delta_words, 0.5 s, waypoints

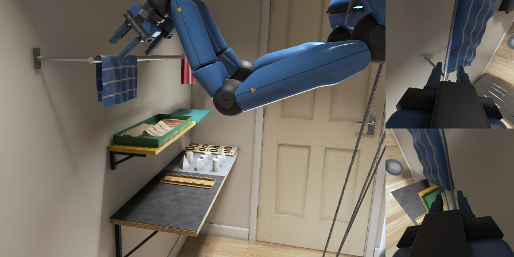R -164 -15 1201, -63 75 18, -72 -66 20, 37. L -209 -10 1012, -73 66 20, 63 75 -18, 39. Base. Camera 1468, 0 22 98, 100 -2 0

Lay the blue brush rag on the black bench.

R left 12 up 7 near 11 tipnear 3 tipright 9 L left 8 up 3 near 14 tipnear 1 tipright 6 close 1 B500500500
